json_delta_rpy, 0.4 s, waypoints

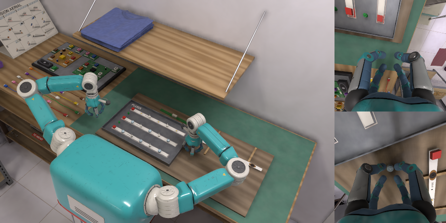R 455 -187 860, 0 0 -100, 41 -91 0, 29, tips 0 -21 123, 21 0 123, 0 21 123, -21 0 123. L 335 337 946, 0 0 -100, -59 -81 0, 29, tips 0 21 123, 21 0 123, 0 -21 123, -21 0 123. Base. Camera -449 -547 2116, 61 35 -71, 52 -85 3

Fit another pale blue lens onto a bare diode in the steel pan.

{"right": {"position": {"x": -1.0, "y": 0.2, "z": -16.3}, "rotation": {"roll": 0.0, "pitch": -0.2, "yaw": 0.5}, "grip": 0.11, "thumb": {"thumb_x": 0.0, "thumb_y": 8.6, "thumb_z": 0.1}, "index": {"index_x": -7.9, "index_y": 0.0, "index_z": 0.2}, "middle": {"middle_x": 0.0, "middle_y": -7.3, "middle_z": 0.1}, "ring": {"ring_x": 8.7, "ring_y": 0.0, "ring_z": 0.2}}, "left": {"position": {"x": -0.5, "y": -0.4, "z": -0.1}, "rotation": {"roll": -0.1, "pitch": 0.1, "yaw": 0.0}, "thumb": {"thumb_x": 0.0, "thumb_y": 0.1, "thumb_z": 0.0}, "index": {"index_x": 0.2, "index_y": 0.0, "index_z": 0.2}, "middle": {"middle_x": 0.0, "middle_y": -0.7, "middle_z": 0.0}, "ring": {"ring_x": -0.1, "ring_y": 0.0, "ring_z": 0.0}}, "base": {"forward": 0.4, "left": 0.0, "turn_left": 0.0}}
